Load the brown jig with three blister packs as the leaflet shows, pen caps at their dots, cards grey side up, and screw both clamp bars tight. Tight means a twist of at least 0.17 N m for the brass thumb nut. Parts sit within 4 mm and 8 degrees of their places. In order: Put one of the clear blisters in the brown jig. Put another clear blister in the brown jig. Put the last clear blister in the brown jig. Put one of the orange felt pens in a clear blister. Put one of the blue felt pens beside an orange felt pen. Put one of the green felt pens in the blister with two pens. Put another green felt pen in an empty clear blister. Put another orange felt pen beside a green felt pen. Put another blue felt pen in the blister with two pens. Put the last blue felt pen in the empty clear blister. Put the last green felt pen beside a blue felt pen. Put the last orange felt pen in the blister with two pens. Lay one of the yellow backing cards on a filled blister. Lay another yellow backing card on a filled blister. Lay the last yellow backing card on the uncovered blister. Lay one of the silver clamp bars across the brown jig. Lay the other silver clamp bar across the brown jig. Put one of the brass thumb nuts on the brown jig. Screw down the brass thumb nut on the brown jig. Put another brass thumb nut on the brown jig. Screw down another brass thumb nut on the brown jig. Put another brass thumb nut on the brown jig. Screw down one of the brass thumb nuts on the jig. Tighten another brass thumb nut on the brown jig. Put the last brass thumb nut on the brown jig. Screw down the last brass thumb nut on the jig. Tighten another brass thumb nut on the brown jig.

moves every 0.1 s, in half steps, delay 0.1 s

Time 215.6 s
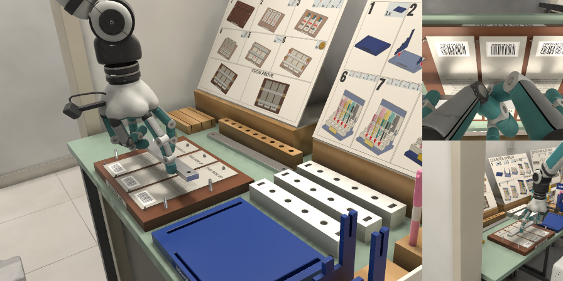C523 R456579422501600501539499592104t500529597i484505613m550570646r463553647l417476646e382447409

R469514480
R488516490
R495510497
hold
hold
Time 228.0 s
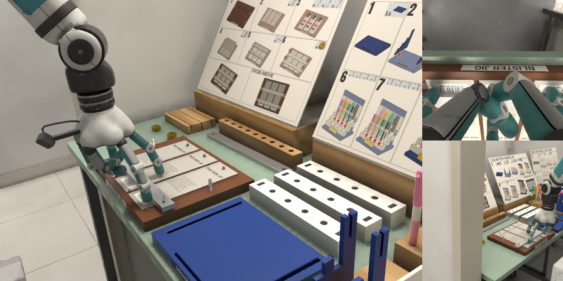C523 R448588417503600500539499592119t500529596i484505614m551570647r449570647l419473646e382447409

R515432521
R530444547500498500500
R545474570502496500500
R553494581
R556498582504498499500t500498503
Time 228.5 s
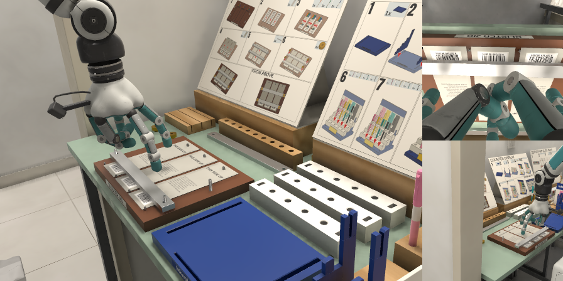C523 R454578427504600500537499593119t500529596i484505615m551570647r449571646l419473646e379446410

R554498583t500498503
R554498583504498497500t500499504
R554498583504498497500t500499505
R554496583504498499500
R554496583504496499500
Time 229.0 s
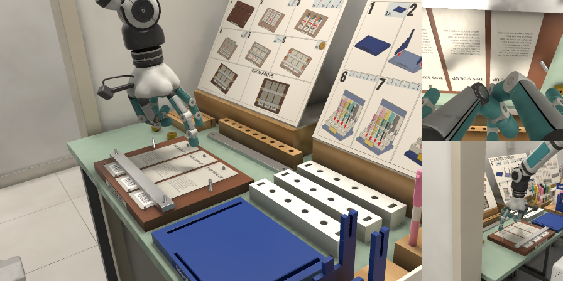C523 R469577450505600501536497593120t500529596i484505614m551570647r449571646l419473646e393451418

R553502579
R542518563504498497500
R527534543
R515538521t500498503
R505530505t500498503
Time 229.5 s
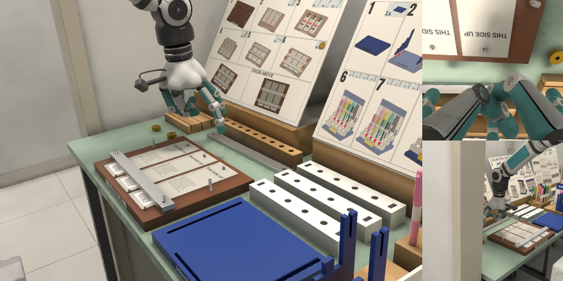C523 R481581468505600503534495594120t500530596i484505615m551570647r449571646l419473646e405458428

R500514498t500498504
Rt500499505
hold
hold
R497514496
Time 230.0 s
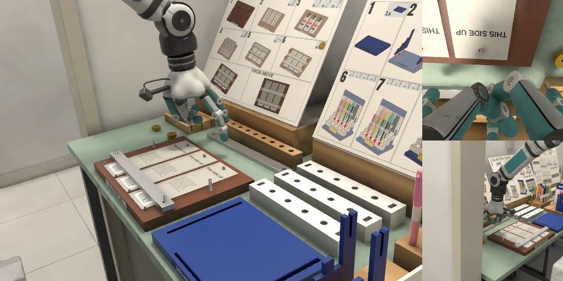C523 R482585469506600504534495594120t500530596i484505614m551570647r449571646l419473646e407460429

R497530496
R500536498t500498503
R500530498t500498503
R500520498t500498504
R500512498t500499505
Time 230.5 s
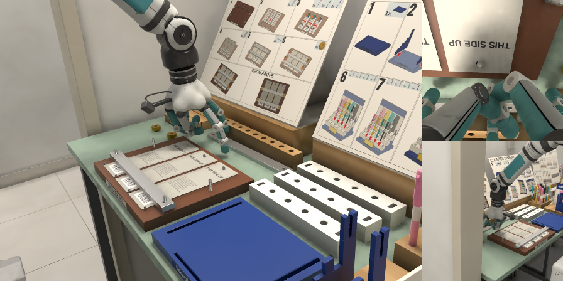C523 R482593469506600504534495594119t500529595i484505614m551570647r449571646l419473646e410463431

R500506498
R498502498
R495500497r500500501
R495500495t500498504r501499502
R493500495t500498503r503497503
